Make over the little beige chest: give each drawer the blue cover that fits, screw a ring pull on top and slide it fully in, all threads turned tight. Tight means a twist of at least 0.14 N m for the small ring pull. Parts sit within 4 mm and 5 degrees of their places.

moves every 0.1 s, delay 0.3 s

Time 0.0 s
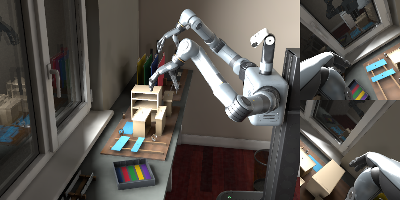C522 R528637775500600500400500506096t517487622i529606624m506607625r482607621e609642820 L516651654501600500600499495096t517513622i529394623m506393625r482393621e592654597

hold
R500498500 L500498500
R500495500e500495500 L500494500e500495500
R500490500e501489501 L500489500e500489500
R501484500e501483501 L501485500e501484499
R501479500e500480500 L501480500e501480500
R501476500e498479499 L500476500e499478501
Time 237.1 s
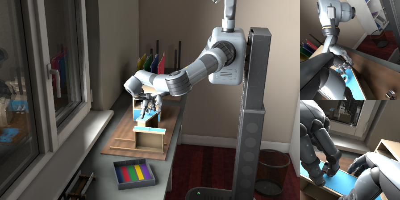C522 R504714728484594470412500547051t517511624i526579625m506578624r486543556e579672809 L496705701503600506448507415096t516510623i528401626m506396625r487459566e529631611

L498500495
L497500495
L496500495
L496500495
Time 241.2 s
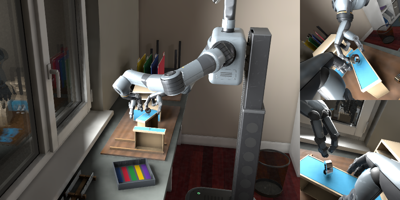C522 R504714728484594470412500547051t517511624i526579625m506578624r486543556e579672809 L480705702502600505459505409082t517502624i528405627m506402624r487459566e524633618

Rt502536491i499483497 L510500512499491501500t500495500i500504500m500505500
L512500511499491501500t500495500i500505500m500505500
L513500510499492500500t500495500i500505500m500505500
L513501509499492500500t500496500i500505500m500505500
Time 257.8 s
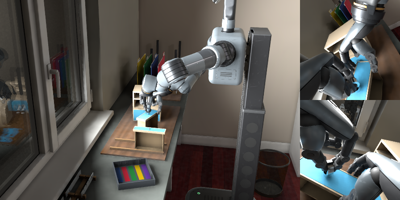C522 R504714729484594470412500547051t516511624i526579625m506578624r486543556e579672809 L496706714499600500523501403000t518460623i524446624m506444624r487460562e524618614

Ri500483497m499481494 L501498500
Ri500483497m499481494
Ri500483497m499481494 Lt501478491i499510496r500499499
Rt504536492i500484497m499481494
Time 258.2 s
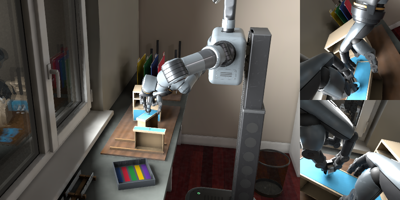C522 R504714728484594470412500547051t516511623i526579625m506579624r486543556e579672809 L496706714499600500523501403000t518461623i524445625m506443624r487459558e524618613

Ri500484497m499481494
Ri500484497m499481494
Ri500484497m499481494 L500498500499502500500
Ri500484497m499481494 L500498499499509500500
Ri500484498 L500499499500516500500
Ri500484498 L500499499500519499500m500514493r500499500
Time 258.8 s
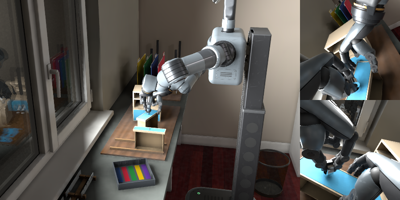C522 R504714728484594470412500547051t516511624i526579625m506578624r486543556e579672809 L496705714499600500522500402000t518461623i524445625m506443624r487458557e524618614

Ri500484498 L500499499499519499500t501477490i499511495
Ri500484497m499481494 L499499500498518500500t501478491
Ri500484497m499482494 L500499500499518500500t501475489i499512495m500515492
Ri500484497m499482494 L501499499499519500500t502472487i499513494m500517491
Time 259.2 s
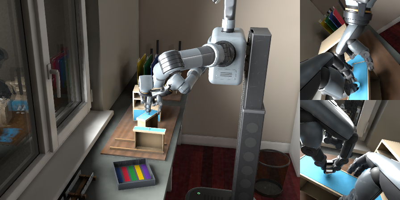C522 R504714728484594469412500547051t517511624i526579625m506578624r486543556e579672809 L496705714499600501500501400000t518461623i524445625m506443624r486457557e521611618

Ri500484498m499482495 L501499498499520500500t503471486i499514494m500518490
Ri500484498m499482495 L500499499499519499500
Ri500484498m499482495 L500499499499519499500
Ri500484497m499482494 L500499499499519500500
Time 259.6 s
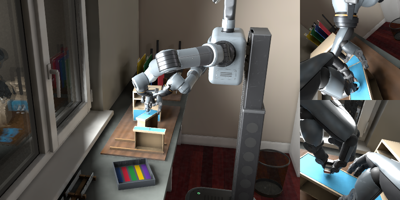C522 R504714728484594469412500547051t517511624i526579625m506578624r486543556e579672809 L496705714499600501472500404000t517460623i524446624m506443624r486457557e518610622

Ri500484497m499482494 L499500498499518500500
Rt502536492i500484497m499482494 L499500498498519500500e493503512
Ri500484498m499482495 L499500498498519500500
Ri500484498m499482495 L499499498499519501500
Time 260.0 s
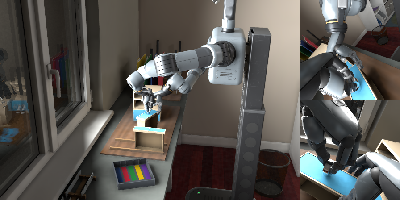C522 R504714728484594469412500547051t517511624i526579625m506578624r486543556e579672809 L496705714500600502443501418000t517459623i524446624m506443624r486457557e515616626

Ri500484498m499482495 L499499498499518501500
Ri500484497m499482494 L499500497498519501500
Ri500484497m499482494 L499500497498519501500e493502517
Ri500484497m499482494 L499499498498519501500
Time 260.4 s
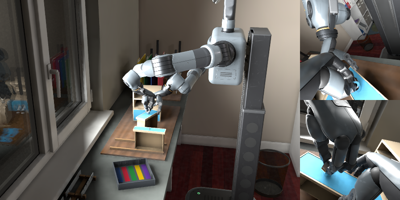C522 R504714728484594469412500547051t517511624i526579625m506578624r486543556e579672809 L497705714500600502422501437000t517459623i524446624m506443624r486457557e512618632

Ri500484498m499482495 L498500498499519501500
Ri500484498m499482495 L498500498499519501500
Ri500484498m499482495 L499500497498517501500t502473487m500519489
Ri500483497m499482494 L499500497498512501500
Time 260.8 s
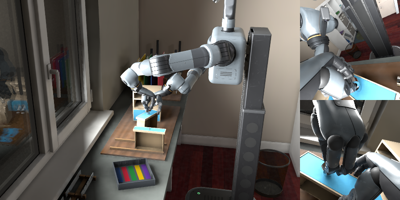C522 R503714728484594469412500547051t518511624i526579625m506578624r486543556e579672809 L497705714501600502408501462000t517459623i524446624m506443624r486457557e510620638

Rt501536492i500484498m499482495 L498500498499508501500
Ri500484498m499482495 L498500497499507501500
Ri500484498m499482495 L499500497499507502500e498497505
Ri500483497m499482494 L499499497499506502500
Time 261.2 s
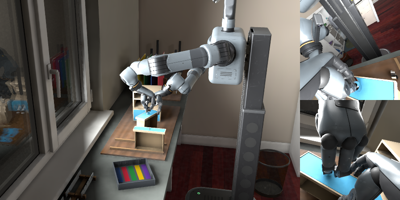C522 R503714728484594469412500547051t518511624i526579625m506578624r486543556e579672809 L497705714501600501402501479000t517460623i524446624m506444624r486457557e509621642

Ri500483497m499482494 L498499498499506501500
Rt500536492i500484498m499482495 L498500498499506501500
Ri500484498m499482495 L498500497499506502500
Ri500484498m499482495 L498499497499507502500
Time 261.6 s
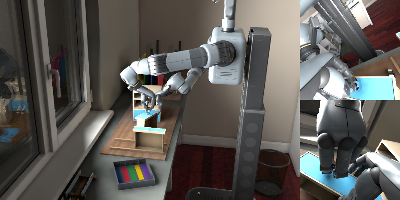C522 R503714728483594469412500547051t518511624i526579625m506578624r486543556e579672809 L497705714501600502401502490000t517460623i524446624m506444624r486457557e508621645

Ri500483497 L498499497499507502500
Ri500484497 L498499498499506501500
Ri500483497 L498500498498508501500
Ri500484498m499482495 L498500497499513502500
